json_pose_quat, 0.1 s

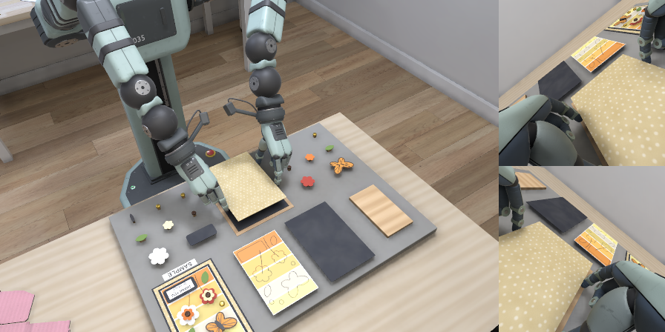R 624 -71 846, 0 25 -97, 100 0 0, 47, tips 12 -1 105, 13 80 105, 5 37 61, -9 34 55. L 624 62 844, -1 -26 -97, -100 0 0, 47, tips 12 2 105, 13 -80 105, 5 -36 62, -9 -34 55. Base. Camera 1147 -258 1516, -61 32 -73, 51 86 -5
{"right": {"position": [0.624, -0.071, 0.846], "rotation": [0.090, -0.701, -0.702, -0.088], "gripper": 0.047, "thumb": [0.012, -0.001, 0.105], "index": [0.013, 0.080, 0.105], "middle": [0.005, 0.037, 0.061], "ring": [-0.009, 0.034, 0.055]}, "left": {"position": [0.624, 0.062, 0.844], "rotation": [0.094, 0.700, -0.702, 0.090], "gripper": 0.047, "thumb": [0.012, 0.002, 0.105], "index": [0.013, -0.080, 0.105], "middle": [0.005, -0.036, 0.062], "ring": [-0.009, -0.034, 0.055]}, "base": [0.000, 0.000, 0.000]}

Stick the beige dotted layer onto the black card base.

{"right": {"position": [0.627, -0.071, 0.840], "rotation": [0.090, -0.701, -0.701, -0.088], "gripper": 0.046, "thumb": [0.013, -0.001, 0.105], "index": [0.012, 0.079, 0.105], "ring": [-0.009, 0.034, 0.054]}, "left": {"position": [0.625, 0.061, 0.839], "thumb": [0.013, 0.002, 0.105], "index": [0.013, -0.079, 0.105], "middle": [0.005, -0.036, 0.061]}}
